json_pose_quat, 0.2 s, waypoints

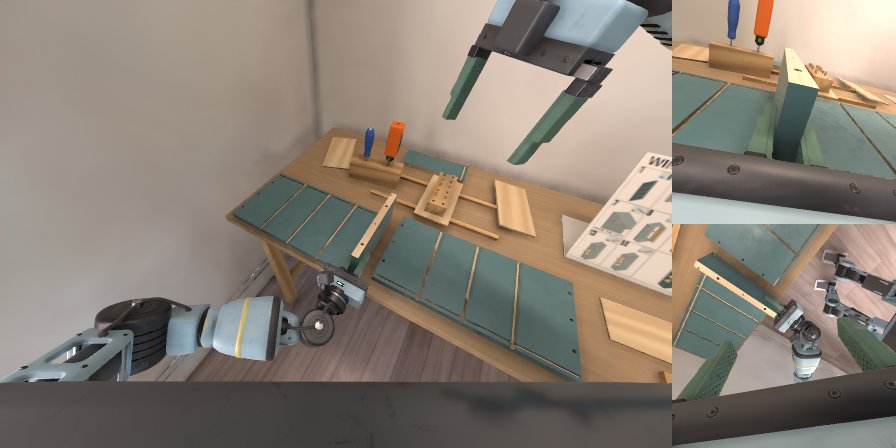R 462 -189 423, -6 17 -98, -94 -35 0, 108. L 494 -65 72, 86 -51 0, -51 -86 0, 18. Base. Head 0 50. Camera 184 0 565, 64 0 -77, 0 -100 0
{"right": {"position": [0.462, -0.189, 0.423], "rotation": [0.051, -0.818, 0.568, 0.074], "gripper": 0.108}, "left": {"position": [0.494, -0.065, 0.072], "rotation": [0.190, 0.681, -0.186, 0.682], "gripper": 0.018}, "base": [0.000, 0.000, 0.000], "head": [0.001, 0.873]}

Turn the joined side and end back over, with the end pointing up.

{"left": {"position": [0.494, -0.064, 0.061], "rotation": [0.179, 0.683, -0.185, 0.684], "gripper": 0.000}}
